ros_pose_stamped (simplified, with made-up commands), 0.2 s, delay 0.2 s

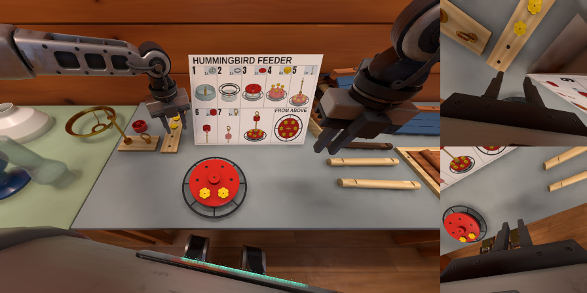R 345 -180 197, -1 0 -100, -1 -100 0, 19. L 442 218 98, -1 -1 -100, 53 -85 0, 43. Base. Head 10 52. Camera 114 13 446, 61 10 -78, 17 -99 0
right_pose: {position: {x: 0.3448, y: -0.1796, z: 0.1969}, orientation: {x: 1.000, y: -0.003, z: -0.003, w: 0.000}}
right_gripper: {position: 0.0189}
left_pose: {position: {x: 0.4420, y: 0.2176, z: 0.0983}, orientation: {x: 0.962, y: 0.274, z: -0.004, w: 0.002}}
left_gripper: {position: 0.0430}
base: {forward: 0.0000, left: 0.0000, turn_left: 0.000}
head: {pan: 0.168, tilt: 0.901}

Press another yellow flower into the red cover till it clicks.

right_pose: {position: {x: 0.3450, y: -0.1794, z: 0.1969}, orientation: {x: 1.000, y: -0.003, z: -0.003, w: 0.000}}
left_pose: {position: {x: 0.5121, y: 0.2683, z: 0.0787}, orientation: {x: 0.942, y: 0.336, z: -0.002, w: 0.001}}
head: {pan: 0.167, tilt: 0.899}
